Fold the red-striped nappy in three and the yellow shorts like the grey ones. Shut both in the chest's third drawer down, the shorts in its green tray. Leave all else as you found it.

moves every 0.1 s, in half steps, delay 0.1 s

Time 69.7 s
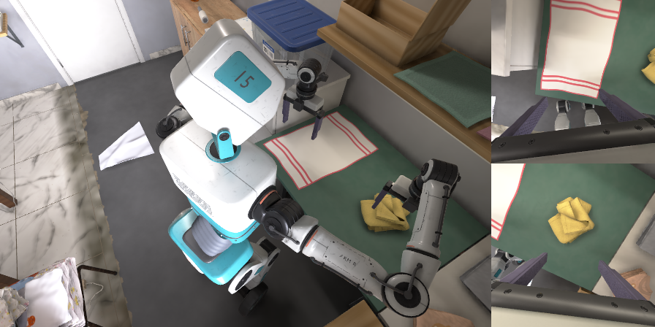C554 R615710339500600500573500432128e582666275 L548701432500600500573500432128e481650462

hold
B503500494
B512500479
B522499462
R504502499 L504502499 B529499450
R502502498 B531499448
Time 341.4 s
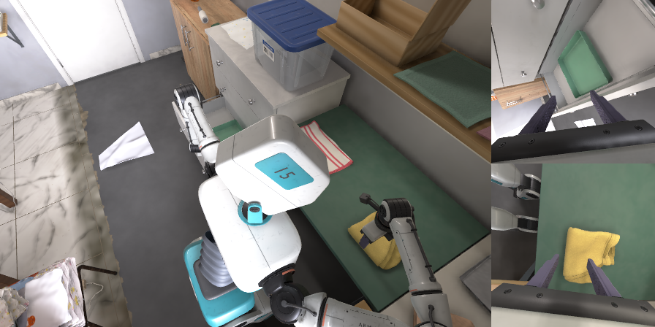C554 R603735331511599506587487547071e593673252 L438792502501569572501572431085e440670450

L568496557494500501500
L564496552494500501504
L557498545494500501500
L550498540494500501500
L539500531
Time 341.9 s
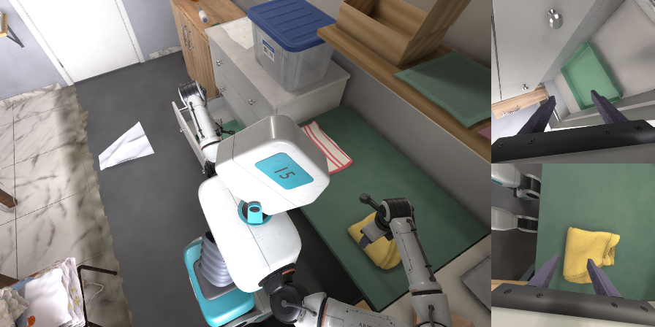C554 R603735331511599506587487547071e593673252 L456790517500574567500567426089e445669452

L530500524498500498500
L518500516498500498500
L511500509
L507498505
hold
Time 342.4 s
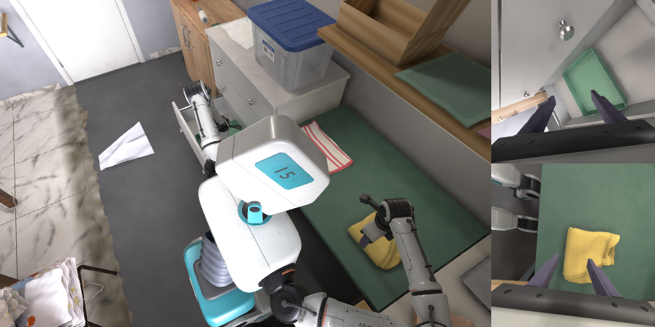C554 R603735331511599506587487547071e593673252 L463791523500576565501565424089e449670454

hold
hold
hold
L498500500e483506496
Le467510493
Le464512491
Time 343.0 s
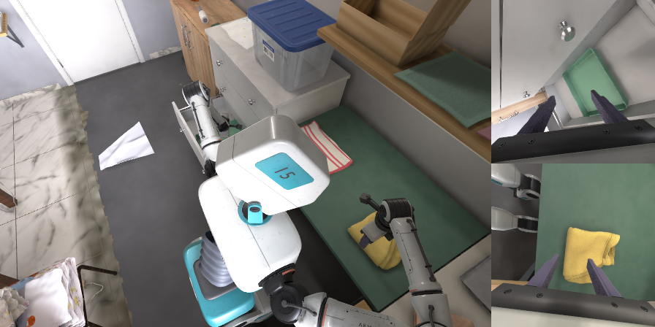C554 R603735331511599506587488547071e593673252 L463790523500576565501565424089e447670454

Le469514492
Le466514491
L500500500e471516492
Le473516492
Le475514491
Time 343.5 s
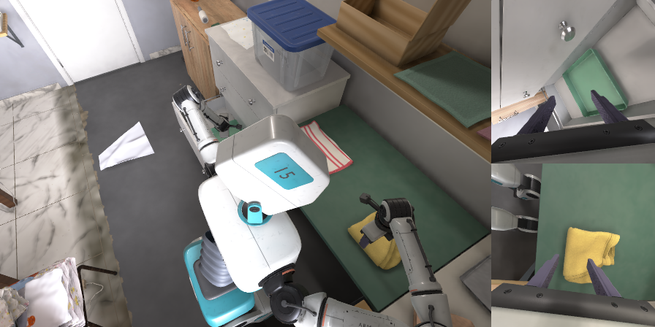C554 R603735331511599506587487547071e593673252 L464790523500576565501565424089e438674451

Le472516490
Le472518490
Le477518491
Le477518491
Le476518489
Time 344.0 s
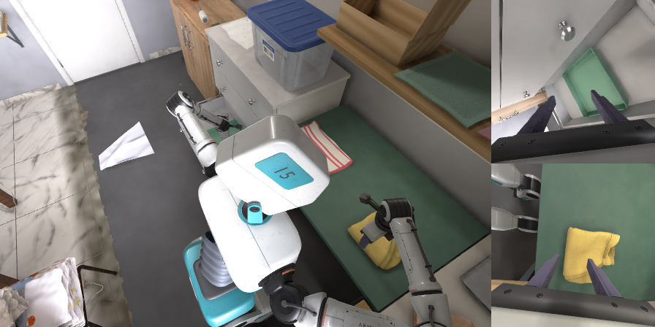C554 R603735331511599506587488547071e593673252 L464790523500576565501565424089e431679449

Le476522489
Le478518489
Le481520491
Le480520489
Le480522489
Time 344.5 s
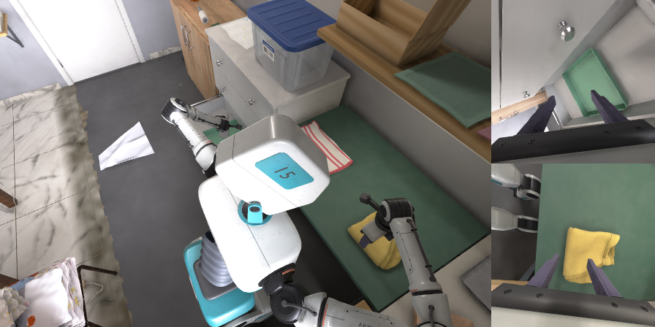C554 R603735331511599506587487547071e593673252 L464790523500576565501565424089e425684446

Le478526487
Le480524487
Le482528488
Le480528485
Le484530488
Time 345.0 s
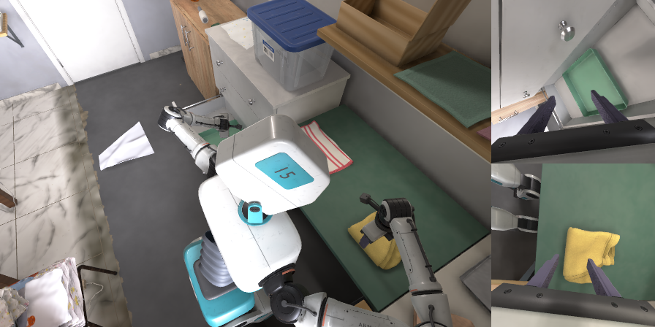C554 R603735331511599506587487547071e593673252 L464790523500576565501565424089e419691442

Le482532484
Re500500500 Le484534484
Le483540480
Le488540484
L500502500e492528489
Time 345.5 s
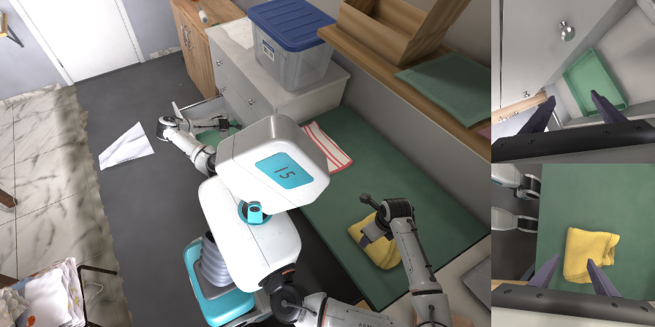C554 R603735331511599506587487547071e594673252 L464790523500576565501565424089e414701437

Le497510496
hold
hold
hold
L502490498498502502500
L503480494
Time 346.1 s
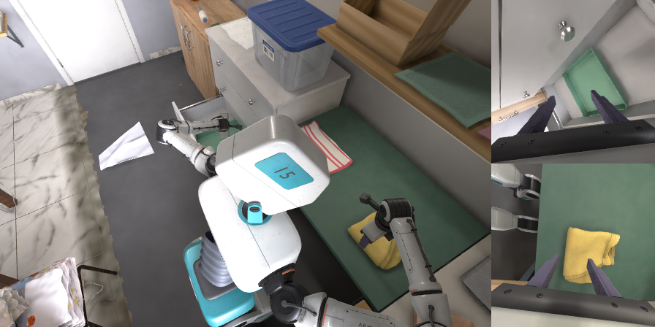C554 R603735331511599506587487547071e593673252 L464790523500576565501565424089e413704436

L504464487496502503500
L508446483495504505500e486492484
L515430474493506509500e486490484
L520420467491510511500e490486489
L523416461489514512500e493486491
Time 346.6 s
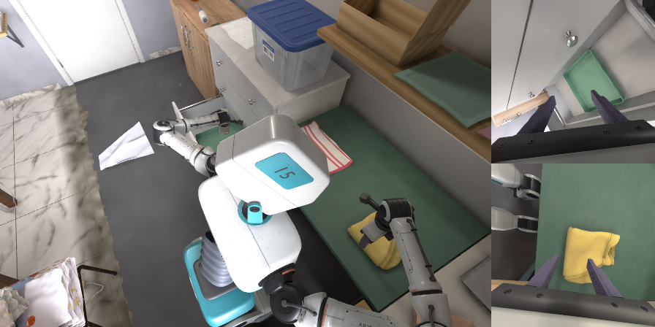C554 R603735331511599506587487547071e594673252 L466778519499578562495562422089e410701433

L524416454488516514497
L529420448488518516500
L532428441488520516500
Re498500500 L538436436486524518496e510496513
L539446432486526518496e517502524
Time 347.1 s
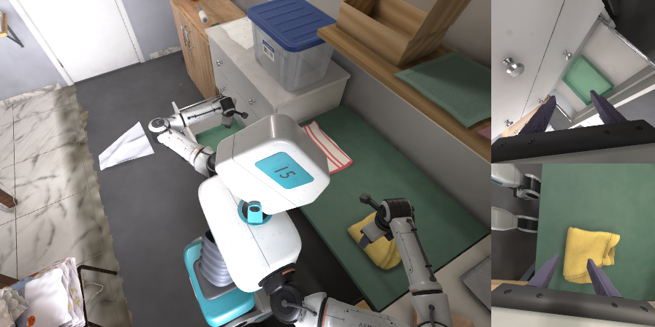C554 R603735331511599506587488547071e594673252 L473755505497584554474551418086e410697432

L541454434484528516500
L544460437484528516500
L544468439484530514500
L544472439484530512497
L542476442484530512500
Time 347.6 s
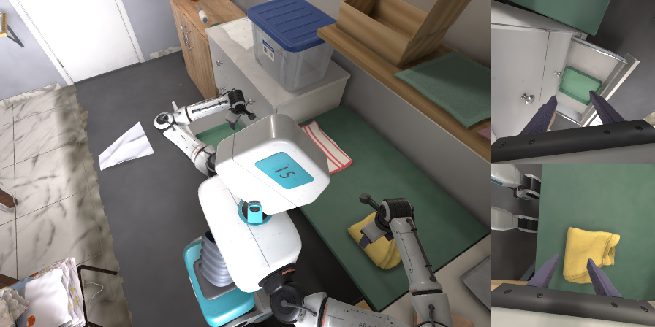C554 R603735331511599506587488547071e593672252 L485743487497591542445533424082e416696439

L545480443484530512500
L547482443486530512500
L547486443487532510497
L549490443487534508500
L549494443489534508500
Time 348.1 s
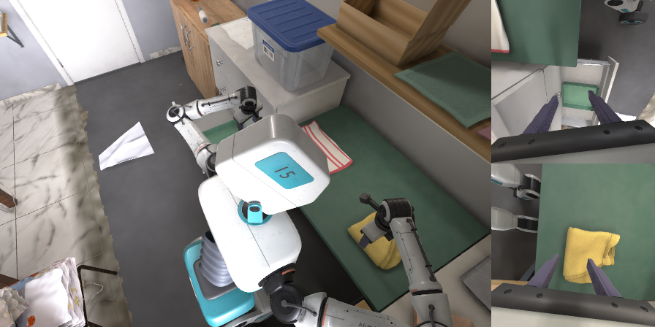C554 R603735331511599506587487547071e593672252 L496737472496595531424517438076e428695449

L553496446491534507500
R500502500 L560498449491534507500
R500506500 L566498452489534506500
R500508500498500502500 L571498456489534506497
R498510500 L573500460491534505500
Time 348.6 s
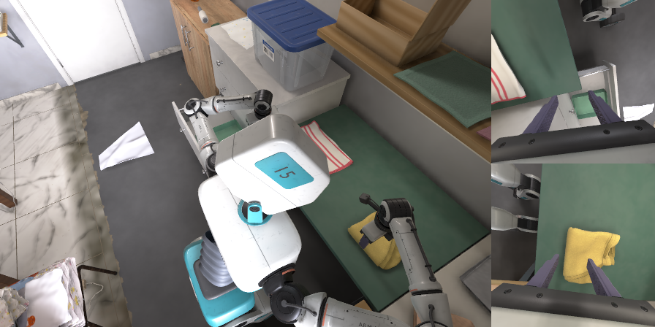C554 R603736331511599506587487547071e593673252 L513736456498598521405505469076e445695458

R498512500 L575500461491534505500
R498514498 L577500461493534505496e586492510
R498516498500500502497 L580500463493534505500e585482504
R496518499498500502497 L580498467493536505500e581474499
R498516500 L580498467493536505500e576466494
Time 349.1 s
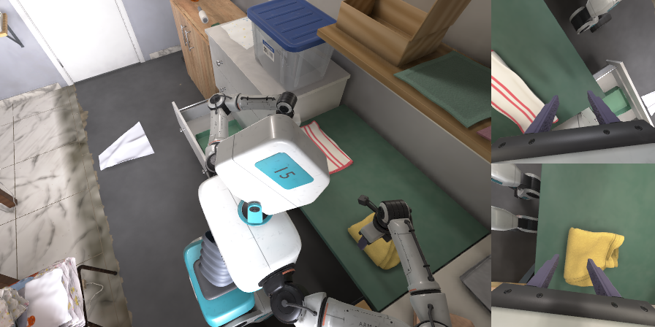C554 R603739331510599505588489547071e594674252 L534736445498599514400497501072e470694463

R498516500 L578498469492534503500e569460488
R498518498500500502500 L577500471492534503500e569468484
R498516500 L575500473495536505500e568478482
R500516500 L573500474495536505497e566478479
R500516500 L569502474496536503500e563482475
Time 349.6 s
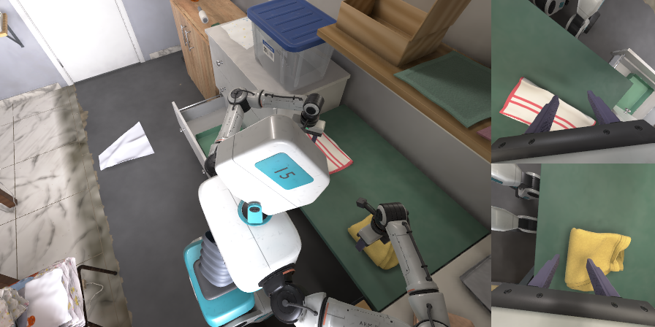C554 R602744331508600504588490547068e595676253 L554735437496600508406493532072e492685459

R500516500 L567504477496536503500e563492473
R500516500 L568506479496536501500
R500516500 L568508479496534501500
R500518500 L566512479496534499500
R500518500 L564514481496536499500
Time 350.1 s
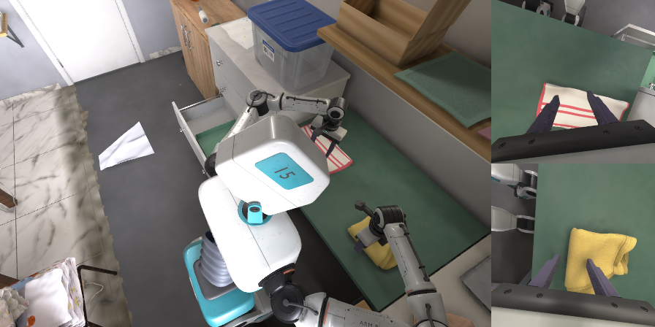C554 R602749331508600505588490547068e595678253 L575737430494600506425492565069e510683451

R500514500 L561516486498536498500
R500512500 L559516486497534496500
R500510500 L551516491497530496500
R500508500 L540514496497524496500
R500506500 L526510498499516496500
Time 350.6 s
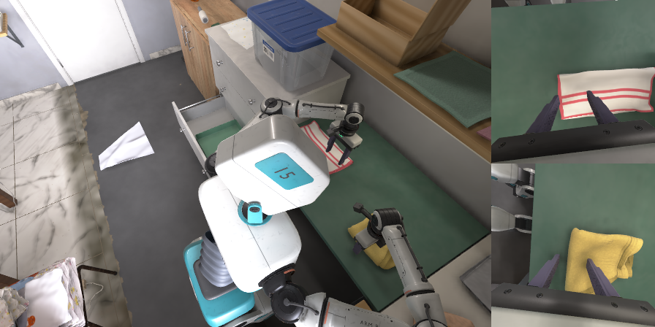C554 R602752331508600505588490547067e596680253 L592741426496600504450495586069e522685443

R500506500 L514506498500510498500
L506502499
hold
hold
L502502500
L502504500
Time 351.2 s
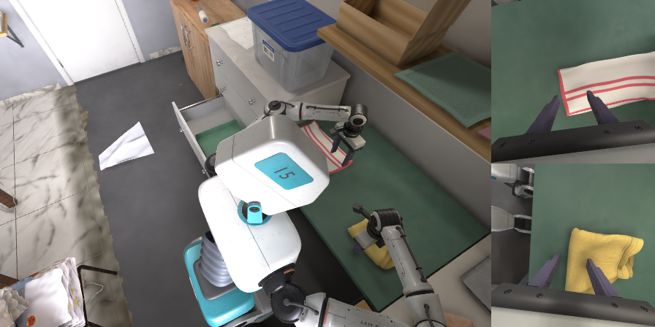C554 R602753331509599505588490547067e596680253 L595742425498600503457496590069e525686441

L502510498500498500500
L501512496
L501514494500496500500
L503516492500496500503e498502500
L503518494500496500500
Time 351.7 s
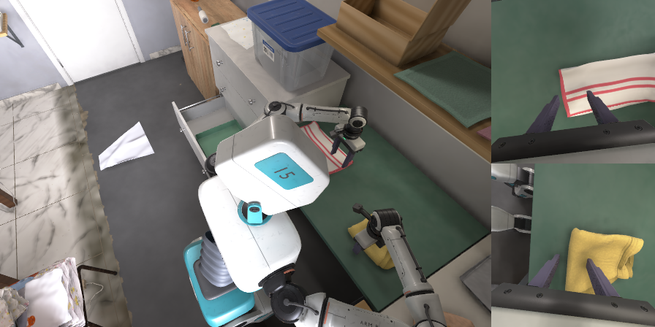C554 R602753331509599505588490547067e596680253 L596745424498600503456496590069e525687441

L503518494
L503518494498498500500
L501518496
L502518498500498498500
L502518500
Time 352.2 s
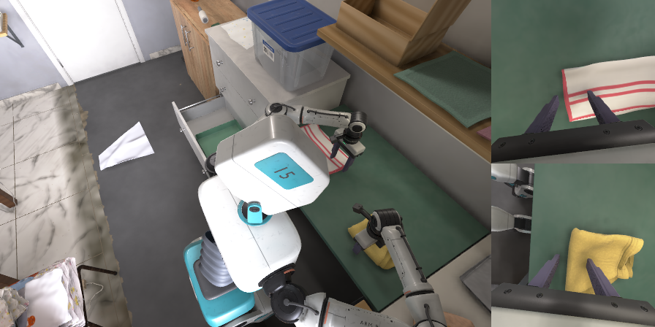C554 R602753331509599505588490547067e596680253 L596750423498600502453497588072e525689440

L500518500
L500516500
L500510500
L500506500
hold
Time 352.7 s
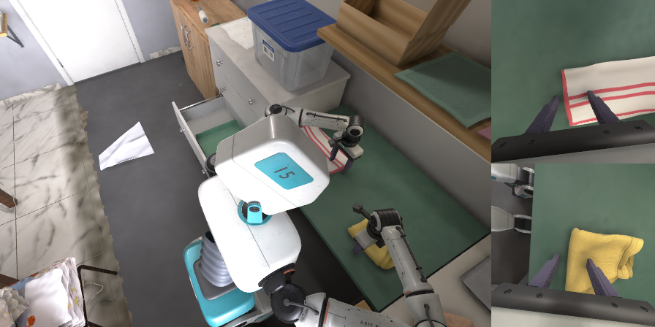C554 R602753331509599505588490547067e596680253 L596754422499600503453497588072e525691441

hold
R500504500498500502497 L500504500500500502495
R500504500498500502493 L500504500500500502490
R502506502 L500504502
R504506501500500500489 L499504504498500500486
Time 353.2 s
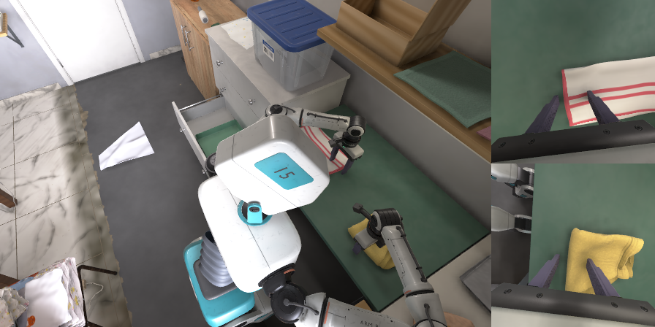C554 R602753331509600505588490547067e596680253 L596754422498600503453496588071e525691441

R504504501 L497504506
R502506500500500500496 L497504506500500500495
R502506502 L497504506
R502506500498500500495 L497504506500500500495
R502506502 L497504506
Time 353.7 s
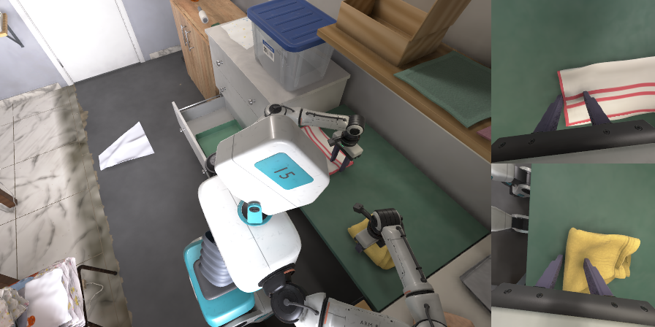C554 R604753331511599506587488547048e596680253 L596754424498600503453496588047e525691441

R502506500500500502496 L497504506500500500495
R504506501500500500500 L497504506
R502506502500500500495 L499504506500500502495
R502506502 L497504506
R502506500500500500496 L497504505502500502495
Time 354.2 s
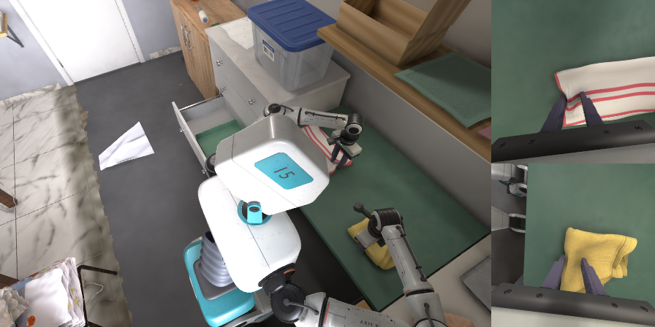C554 R604753332512599506587487547040e596680253 L595754425498600503453496588036e524691442

R504506501 L497504506
R504506501500500498500 L499504506
R504506501502500498500 L497504508
R504506501 L497504506
L499504504
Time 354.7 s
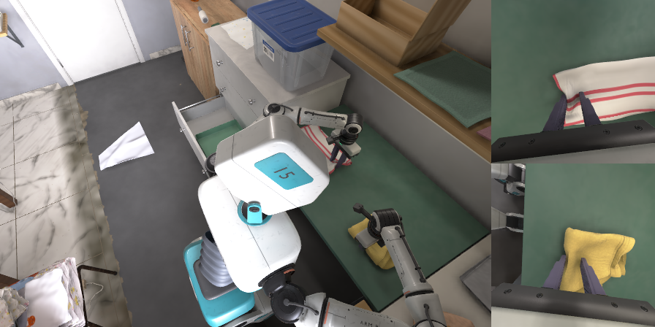C554 R605753332514599508587484547036e596680253 L594754426498600504453495588031e524691442

hold
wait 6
R502504502500502500495 L500504502502500502495
R502504502498502500490 L500504502502500502490
R504504501500500500490 L499504504
R504506501500500500497 L497504506500500500494
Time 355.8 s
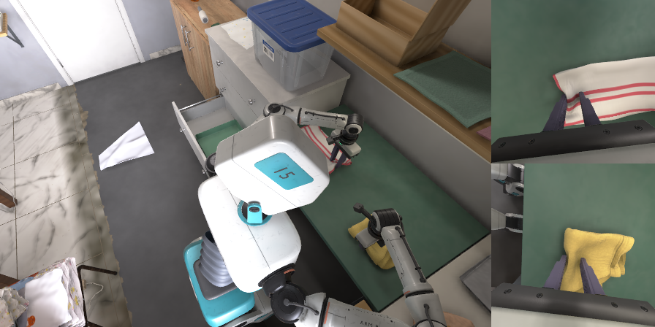C554 R606753333514599507587484546027e596680253 L594754427497600505453494588022e524691442

R504506501502500498500 L497504506502500502500
R504506501501500496495 L497506506502498502495
R506506501501500496500 L497504508504498501500
R506506503501500496490 L497504508505500503494
R506506503503500495500 L497504506505500503500
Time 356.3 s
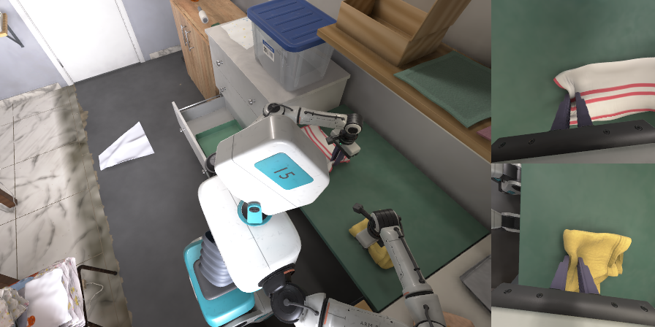C554 R606752333517598509587481546021e596680252 L594754428497600506453493588013e523691442

R506508501503500495493 L497504506505500503500
R504508501501500496493 L497504506e502492498
R502508500500500498494 L499504504502500502500
R502508500498500500494
R502508500498500502495 L501504504502500502500
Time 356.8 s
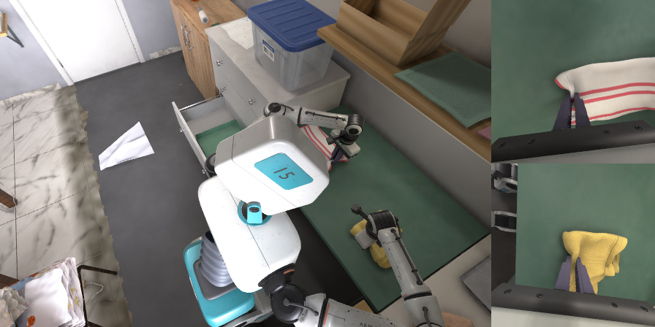C554 R607752334521597511586476546011e595680251 L593753429495599510453489588009e524690442

hold
hold
L498504502
hold
hold
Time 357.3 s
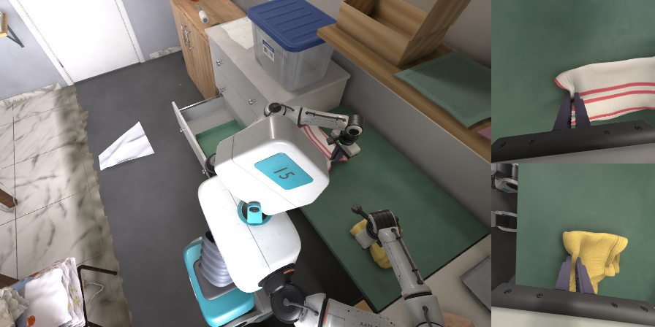C554 R607752334520597511586477546011e596680252 L593753429495599510453488588009e524690442

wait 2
R502506500500500500500 L500502502
R504502499 L500498502
R504494499502500498500 L500490502
R502486500501502496500 L500482502502500502500
R502480502503502495500 L500478502
R502476502503500495500 L498476502502500502500
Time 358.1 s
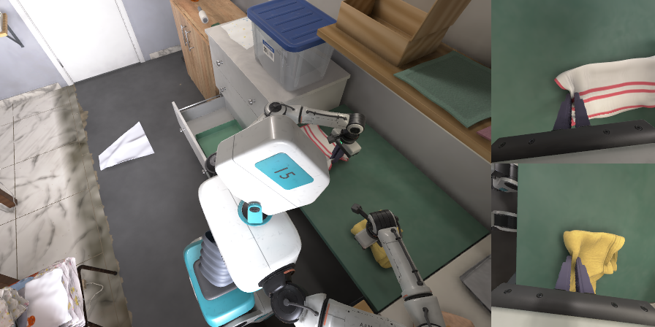C554 R607750334523597512585475546010e595680251 L593751429494599511453487588008e524689441

R502474500503500494500e493484495 L498476502502500502500
R500474502 L500476500504500501500
R500476502501500496500 L500476500
R502476500501500496500 L500478500502500502500
R500476500503500495500 L498478502502500502500
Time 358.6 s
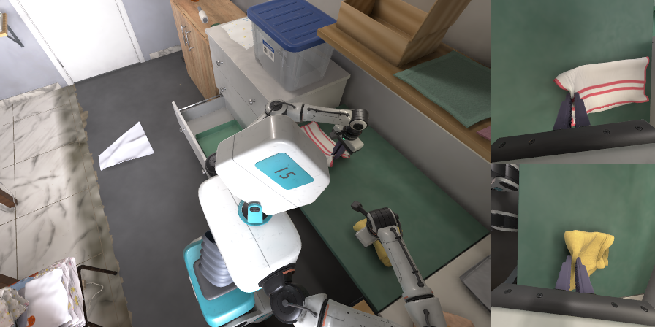C554 R608743334527595514584469545010e594677250 L593744430493599514453484587008e525685440

R500480502503500495500 L500480502502500502500
R502486502 L500486502
R502492500500500498500 L500492500
R500496500
hold
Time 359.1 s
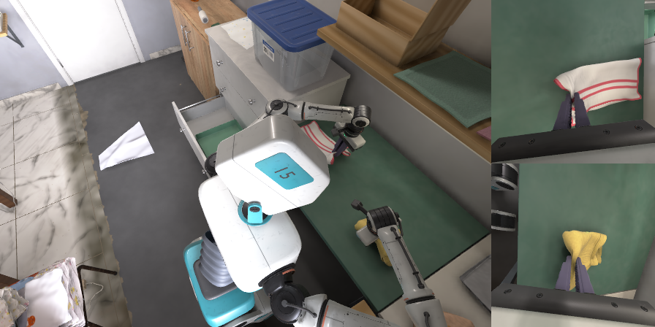C554 R608739334530594516583466544010e593675249 L593740430492599515454483587008e526683439

hold
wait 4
R500494500e498492498 L500494500e500490500
R500482500e498478498 L500482500e500478500
R498466500e500466498 L500466500e500466500
R498454500e500460498 L500454500e500458500
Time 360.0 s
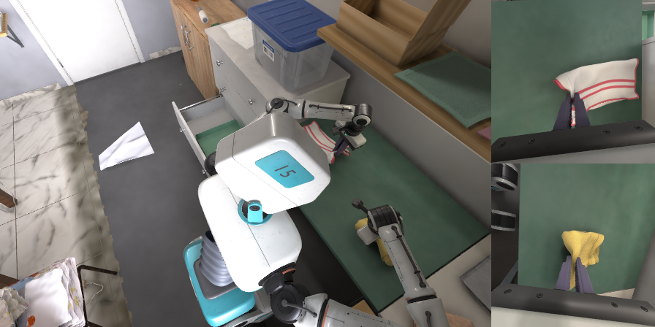C554 R608736334530594516583466544010e593673249 L593737430492599515454483587008e526681438

R500450500e498458498 L500450500e500456498
R502458500e498462498 L500458500e500462498
R500466500e500468498 L500468500e500468500
R500470500e502468498 L500470500e500468502
R500464500e500462498 L500464500e500462502
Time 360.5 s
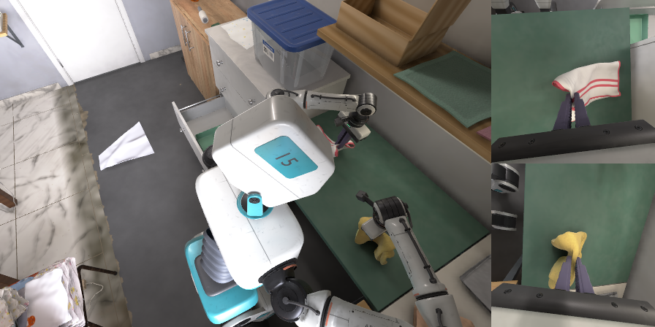C554 R608724334530594516583466544010e592662249 L593725430492599515454483587008e526670438

R500462500e500460498 L500462500e500462500
R500462500e500462498 L500462500e500462500
R500462500e500464498 L500462500e500462500
R500462500e500464498 L500464500e500464500
R500468500e500466498 L500468500e500466502
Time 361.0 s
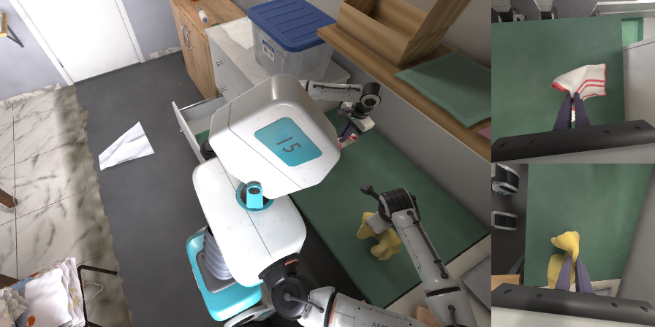C554 R608714334530594516583466544010e593652249 L593715430492599515454483587008e526659438

R500480500e502470500 L500480500e500472502
hold
hold
hold
hold
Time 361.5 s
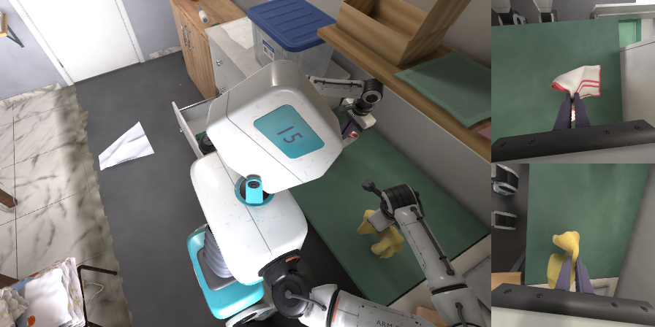C554 R608710334530594515583466544010e593646249 L592712430491598515454483587008e526654438

hold
hold
hold
hold
hold
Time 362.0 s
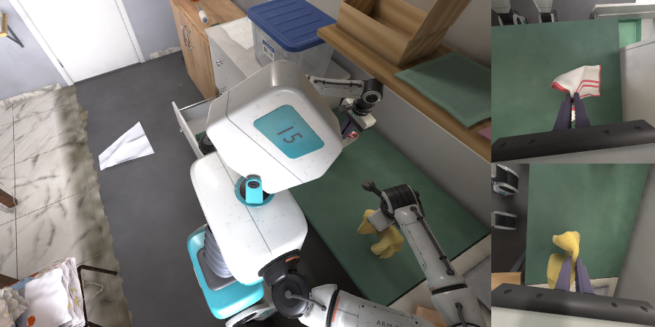C554 R608710334530594516583466544010e593646249 L592712430491598515454483587008e526654438

hold
hold
hold
hold
hold
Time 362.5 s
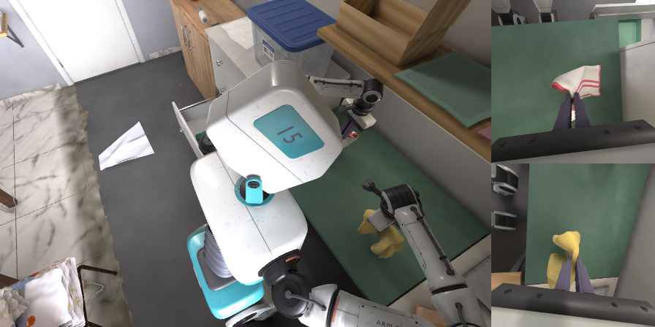C554 R608710334530594516583466544010e593646249 L592712430491598515454483587008e526654438

hold
hold
hold
hold
hold
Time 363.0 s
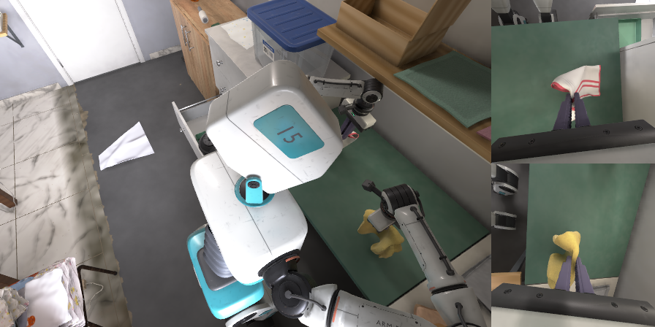C554 R608710334530594516583466544010e593646249 L592712430491598515454483587008e526654438

hold
hold
hold
L500494500
L500496498
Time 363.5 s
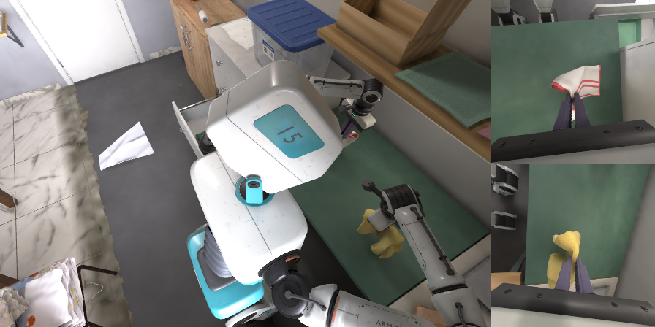C554 R608710334530594516583466544010e593646249 L592712430491598515454483587008e526654438

L495498497
L491498495500500498500
R500498500 L487502496
L483504496498500498500
L479502493
